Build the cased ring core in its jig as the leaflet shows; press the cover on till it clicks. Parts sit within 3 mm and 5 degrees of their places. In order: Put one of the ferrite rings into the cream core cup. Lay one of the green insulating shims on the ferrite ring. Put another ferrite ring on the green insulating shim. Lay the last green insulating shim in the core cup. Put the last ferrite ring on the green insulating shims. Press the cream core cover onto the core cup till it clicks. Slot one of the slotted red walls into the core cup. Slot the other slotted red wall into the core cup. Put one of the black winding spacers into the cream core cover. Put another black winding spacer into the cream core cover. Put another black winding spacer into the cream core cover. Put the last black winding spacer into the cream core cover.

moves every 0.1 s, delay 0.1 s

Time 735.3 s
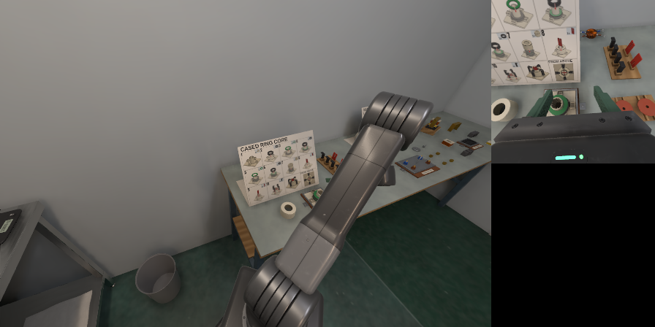C540 R603662415469567567591500541080e572548339

B515442539
B515439541
B516436543
B517434544
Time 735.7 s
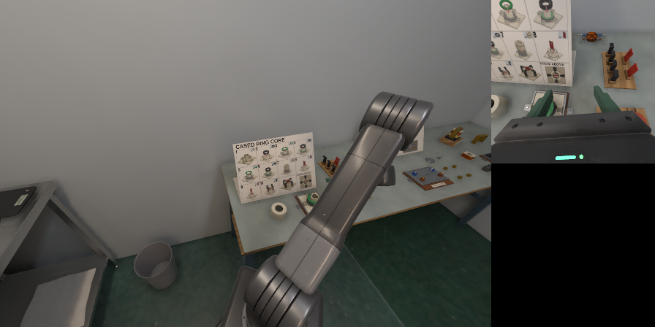C540 R603662415469567567591500541080e572548339

B518432545
B518430547
B518429548
B519428549
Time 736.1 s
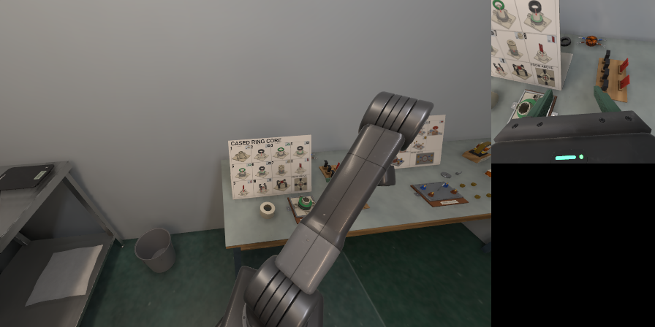C540 R603662415469567567591500541080e571548339

B519427549
B519427549
B519427548
B519428548
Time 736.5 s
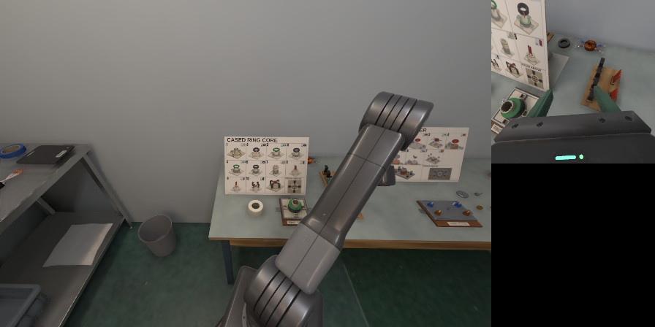C540 R603662415469567567591500541080e571548339

B519429548
B518430547
B518432546
B517434544
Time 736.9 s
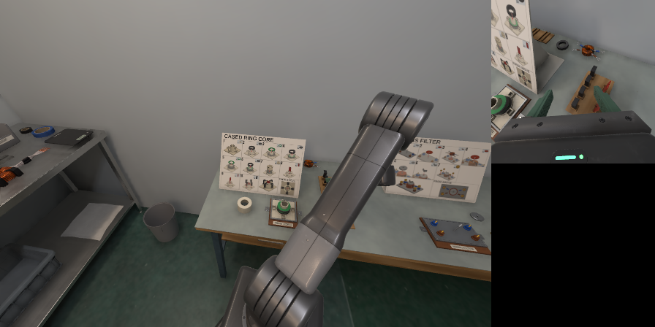C540 R603662415469567567591500541080e571548339

B516436543
B515439541
B515442539
B514445536
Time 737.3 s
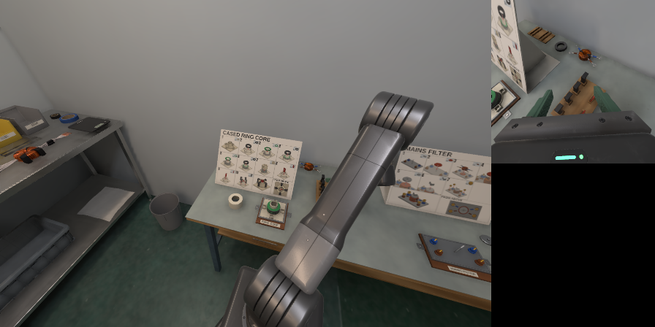C540 R603662415469567567591500541080e572548339

B513449534
B511453532
B510457529
B509461526
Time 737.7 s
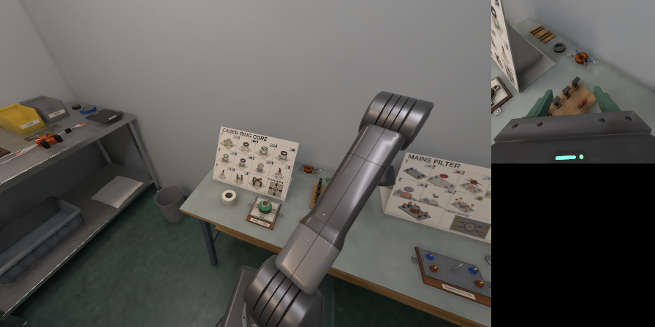C540 R602662415469567567591500541080e572548339

B508466523
B507470520
B506475516
B505481513
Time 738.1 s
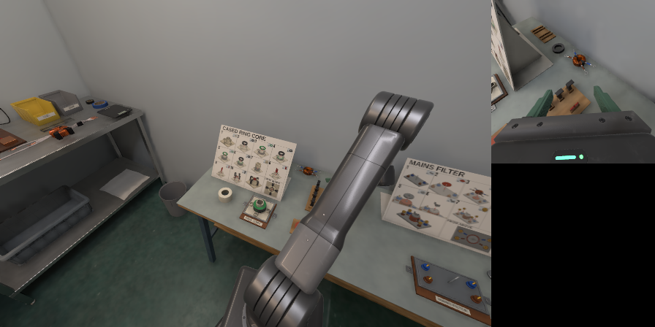C540 R602662415469567567591500541080e573548339

B503486509
B502491506
hold
hold
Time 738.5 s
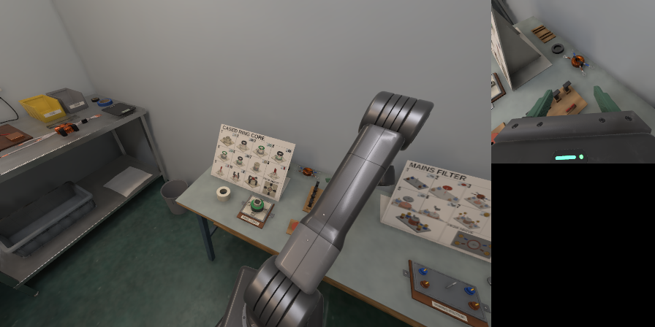C540 R602662415469567567591500541080e573548339

hold
R495500505500499500500
R490502512500497500500
R481505522500495500500
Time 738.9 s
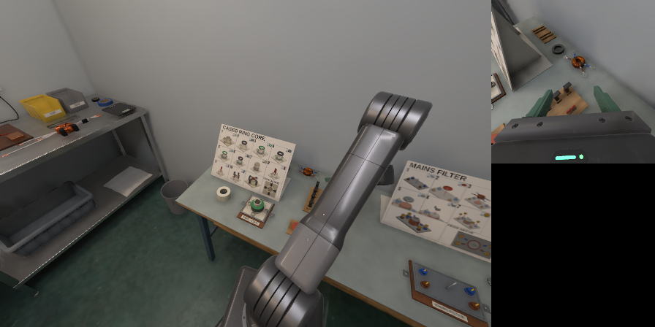C540 R601662416469567567591500542080e574549340

R474507531500494500500
R469508537500493499500
R468508539500493499500
R468508539500493500500
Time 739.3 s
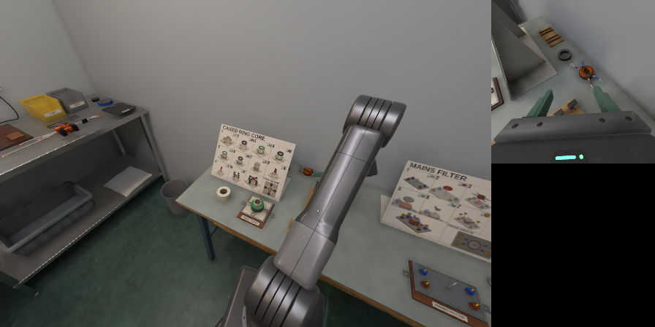C540 R591666430463568563586500551080e570553348

R468508539500492500500
R468508540500493500500
R467508540500493500500
R467509539501493500500
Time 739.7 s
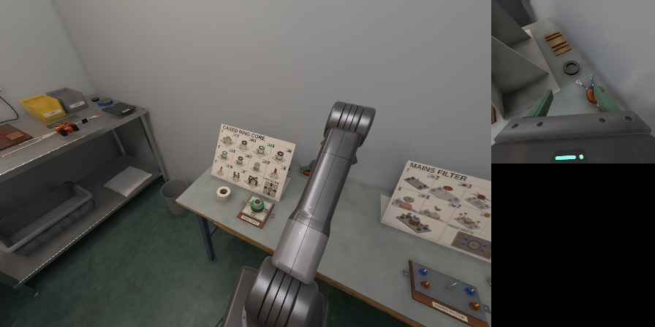C540 R577670447456568558580500560080e563561359

R468510538501494500500
R470514536501495500500
R473518534500495500500
R478523527500496500500
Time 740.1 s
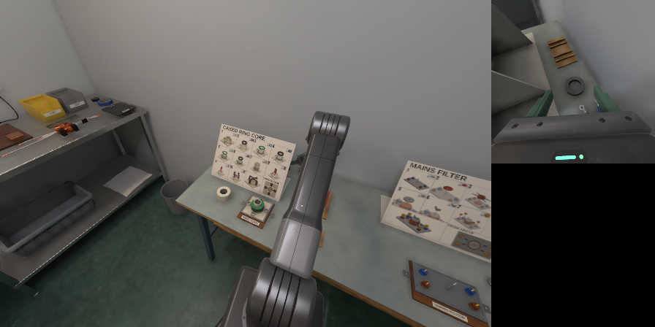C540 R564676464450568554574500567080e556572369

R484525519
R491521510501499500500
R497515504
R499508500
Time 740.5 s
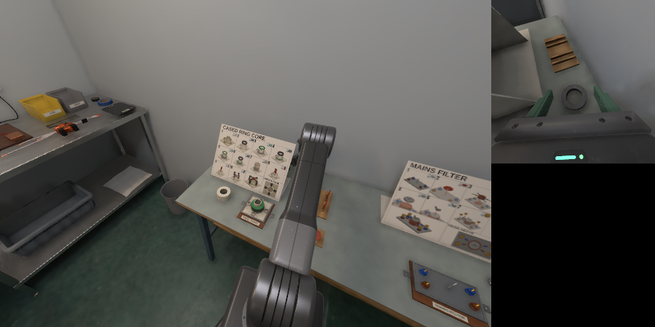C540 R558685471448568553571500570080e553585376

hold
hold
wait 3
R501499499
hold
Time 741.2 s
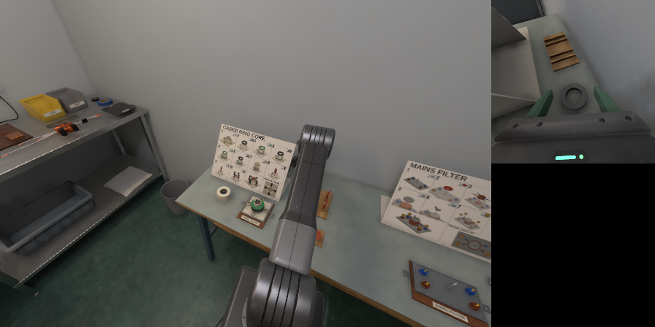C540 R558687471448567553572500570080e553587376

hold
hold
R496503501
R494507503
R494511504
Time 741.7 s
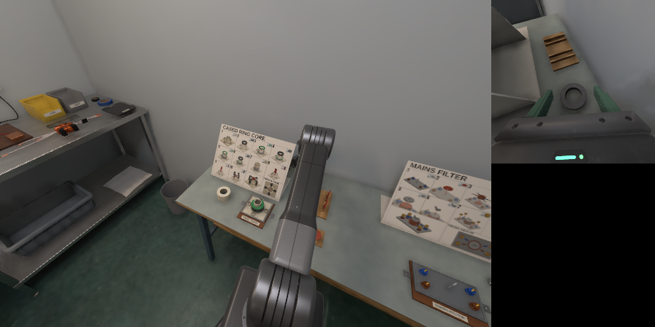C540 R558687472449567553572500570080e553587377

R496512503
R498511500
R499509499
R500505499
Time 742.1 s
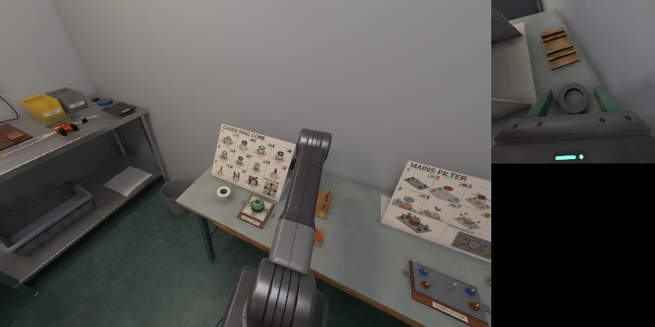C540 R556693473448568553572500570080e553592378

R500503499
R500501499
hold
R500499499500500499470
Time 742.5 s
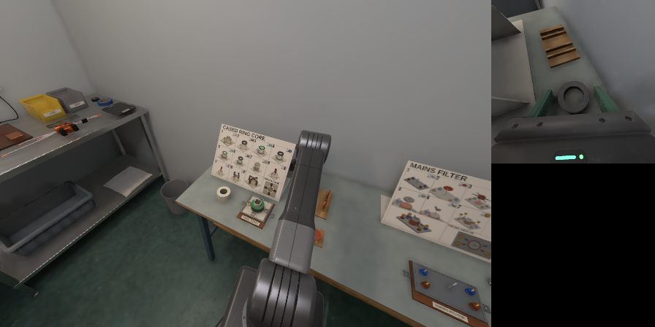C540 R556695473448567553572500570080e553593378

hold
R499499500500500500500
hold
hold
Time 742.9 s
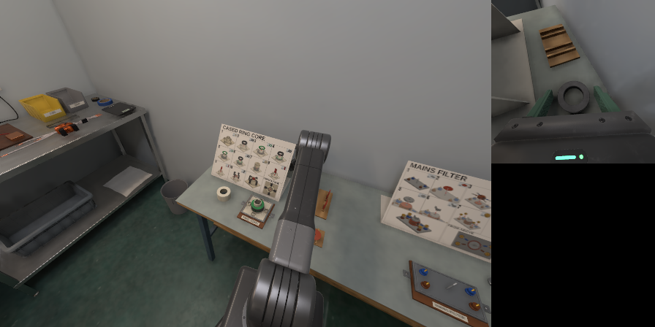C540 R556695473449568553572500570080e553593378

hold
hold
hold
hold
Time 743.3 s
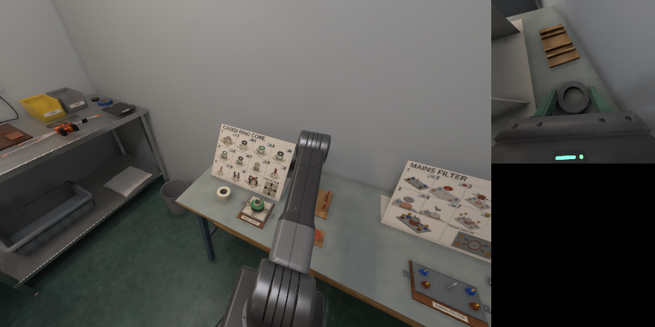C540 R556695473449568553572500570062e553593378

hold
R500492498
R501483497
R504472491500501500500
R508467482500502500500
R514468470500502500500
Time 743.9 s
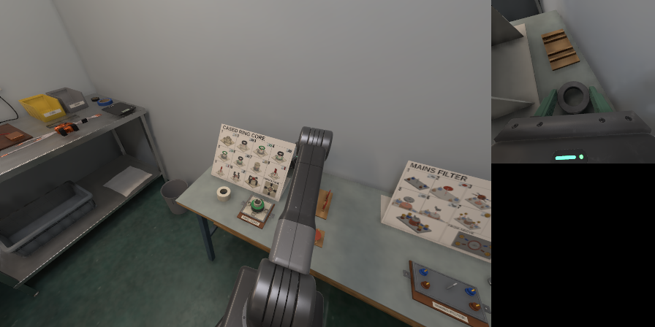C540 R557689471449568553572500569062e553587376

R518474460500502500500
R519480454500502500500
R517484452500502500500
R514488450499502500500
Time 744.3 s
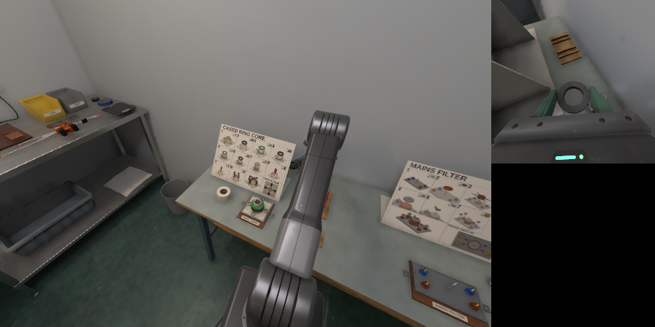C540 R564677456451568555575499566062e557570368

R511490449499503501500
R507491448500503500500
R502491447500502500500
R493491448500502500500
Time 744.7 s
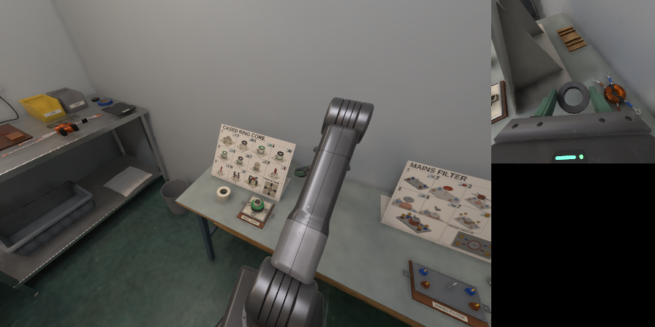C540 R569673435454568557578499563062e561557357

R486491450500502500500
R477491453499502500500
R469492458499502501500
R462493465500502501500
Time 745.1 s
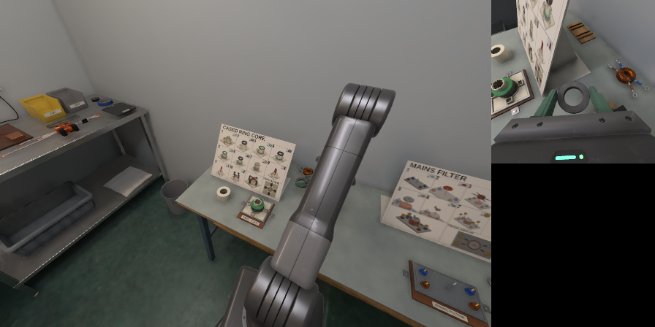C540 R564669414456568559580499560062e560545347

R457494471500502500500
R452494477500502500500
R450495482500502500500
R449497487500502500500
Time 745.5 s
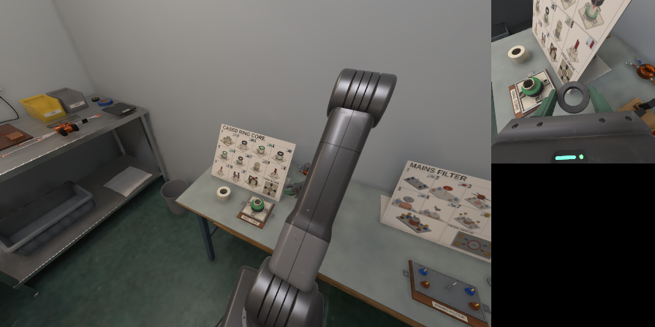C540 R546667401458568561582499557062e553537342

R448499490500503501500
R449504492500503501500
R451509494500502500500
R460517496500502500500
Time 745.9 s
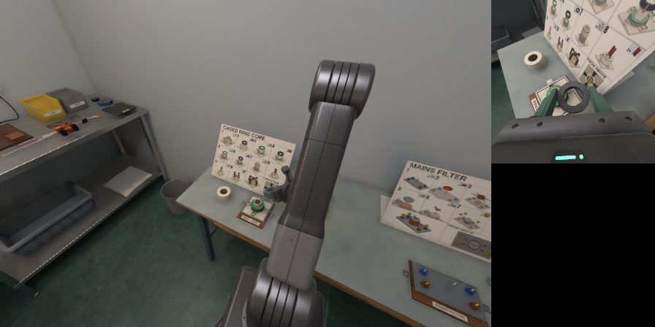C540 R524667397461568562585500553062e542534344

R471522498
R485521499501501501500
R495516499
R500509498
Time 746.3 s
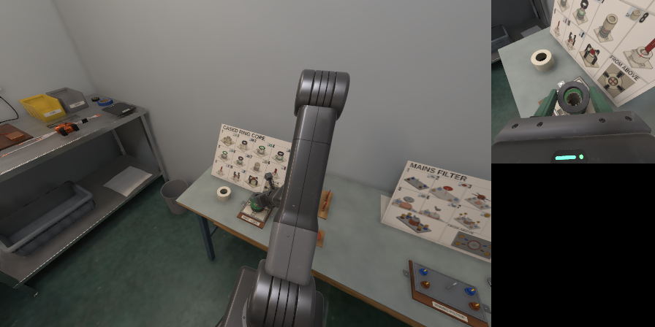C540 R511675396463568563586500551062e539541353

R500502499
hold
hold
R500501500
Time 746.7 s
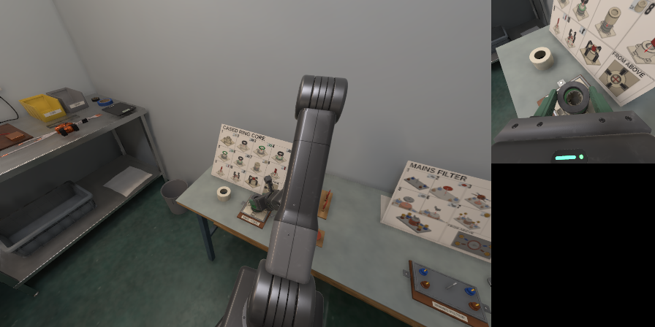C540 R511678396463568563586500551062e540544355

R500504500
R500506500
R501507500
R500509499
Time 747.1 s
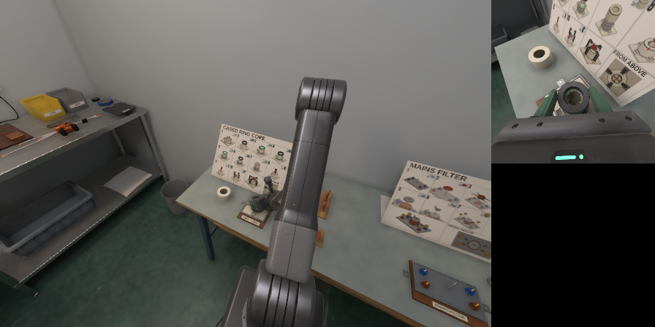C540 R511679396462568563586500551062e540546357

R500510499
R500507499
R500504499500500500510
R500501499500500500509
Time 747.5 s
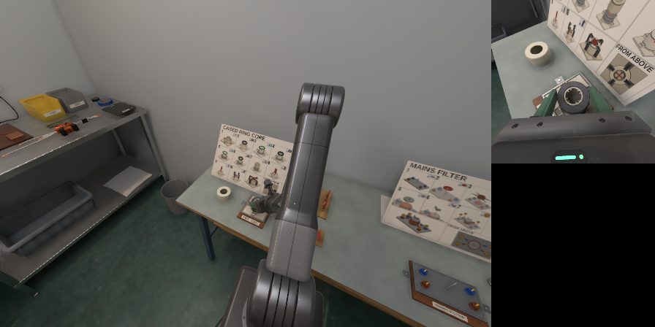C540 R511684396462568563586500551062e542550360

hold
hold
hold
hold
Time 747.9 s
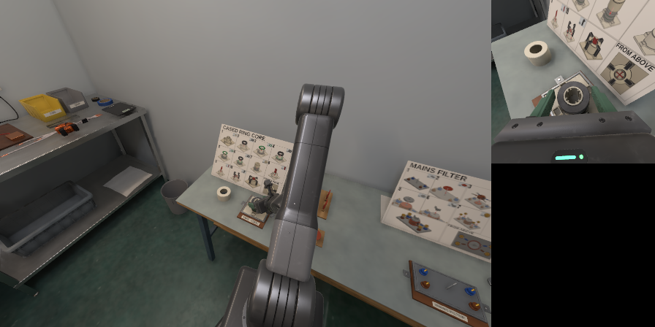C540 R511684397462568563586500551071e542550360

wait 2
R500493499
R498487499500500500517
R492484502500498500500
R485485506500496500500
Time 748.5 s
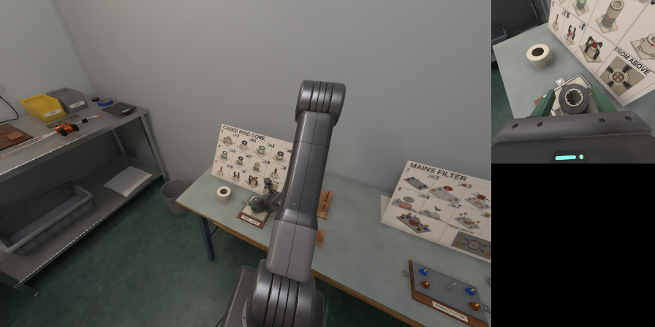C540 R511681397462568563586500551071e541547358

R475487511500494500500
R466490514499492499500
R458494517499490499500
R454497519500489500500
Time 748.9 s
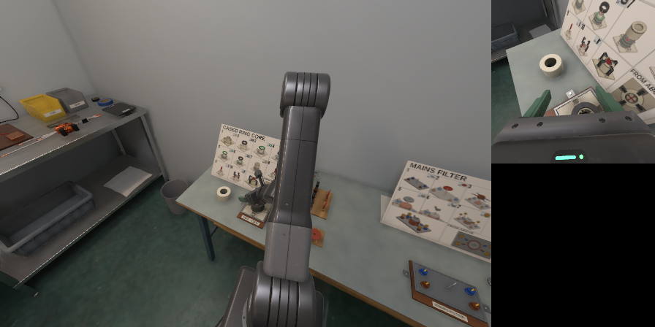C540 R499676402456569558580500560088e530542356

R453500520500489500500
R455502519500490500500
R461505516500492500500
R470508512500494500500
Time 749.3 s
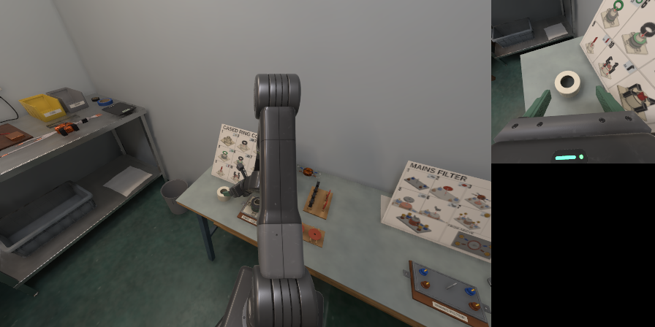C540 R479676411448569551570500572088e515543359

R481509507500496500500
R490509503
R496505501
hold
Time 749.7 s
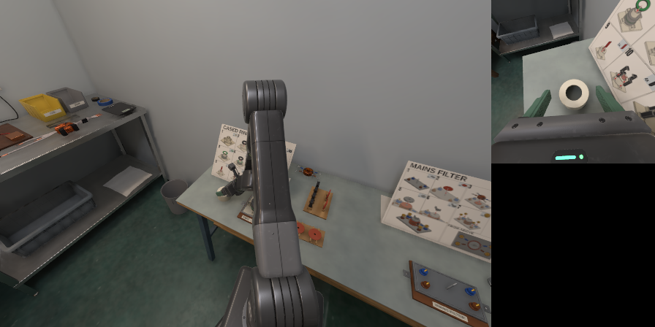C540 R471681414446569548566500575088e509548362

hold
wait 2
R502499499
hold
hold
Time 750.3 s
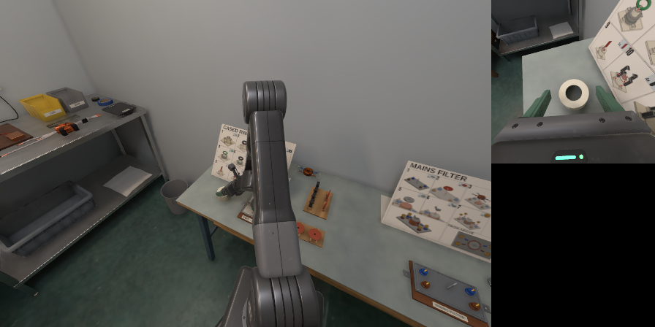C540 R472681414446569548566500575088e509548363

hold
R497502501
R494505504
R493508505
R495510504
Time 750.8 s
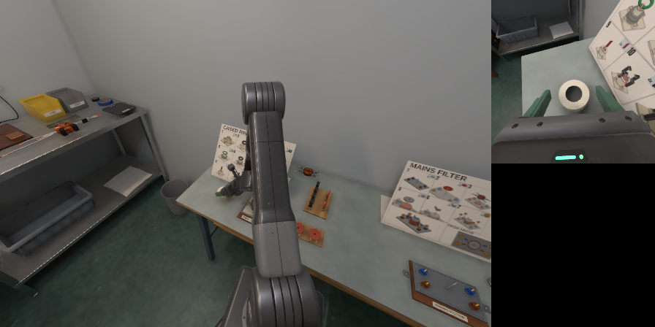C540 R470682415446569548566500575088e507551364

R497516501
R499519500
R501516499
R501510499
